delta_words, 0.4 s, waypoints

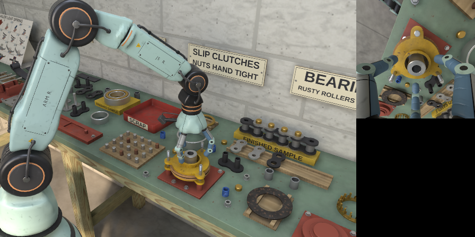R 43 598 842, 1 100 0, 58 0 81, 84, tips 0 -50 146, 45 26 146, -43 25 146. Base. Camera 707, 0 49 87, 100 0 0

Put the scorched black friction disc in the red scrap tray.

R up 13 tipaway 0 close 1t500499500i498499500m500500500
